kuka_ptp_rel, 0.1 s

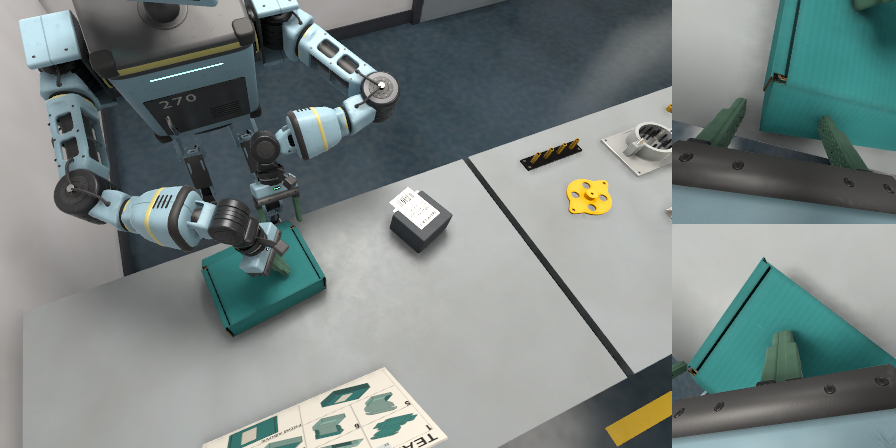R joints 102 8 -79 70 -108 69 5, 608 58 91, 24 34 -91, 83 -56 1, 0. L joints 102 35 -97 127 -141 83 104, 464 98 55, 55 -7 -83, 9 -99 14, 85. Torso joints 422. Base. Camera 974 38 906, -46 19 -87, 38 92 0

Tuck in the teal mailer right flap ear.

R: PTP_REL {A1 0.17, A2 0.04, A3 0.04, A4 0.18, A5 -0.01, A6 0.12, A7 0.13}
R: GRIP(0.1)
L: PTP_REL {A1 -0.20, A2 0.11, A3 -0.67, A4 -0.41, A5 -1.05, A6 -0.87, A7 -0.01}
L: GRIP(84.7)
SET_torso({t1 -0.9})
